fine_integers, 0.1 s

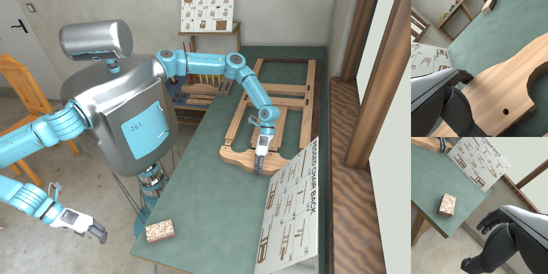R 291 -401 167, 0 0 -100, 91 42 0, 64, tips 15 7 124, 21 86 125, 5 86 125. L 503 283 20, -3 8 -100, -34 94 9, 96, tips 15 26 114, 22 -120 115, 5 -121 116. Base. Camera 910 -436 896, -54 53 -65, 77 63 -13
29132,-40139,16670,-16859,-26452,4,6437,1527,676,12376,2113,8626,12512,462,8600,12482,50293,28274,1991,5330,-30749,-1365,9600,1474,2627,11445,2160,-12011,11494,453,-12098,11629,0,0,0

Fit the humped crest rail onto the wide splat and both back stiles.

29129,-40131,16665,-16856,-26454,2,6444,1467,674,12357,2109,8656,12502,465,8663,12480,50217,28186,2269,5440,-30545,-2318,9600,1465,2687,11432,2169,-12060,11491,455,-12095,11636,4,-9,-3
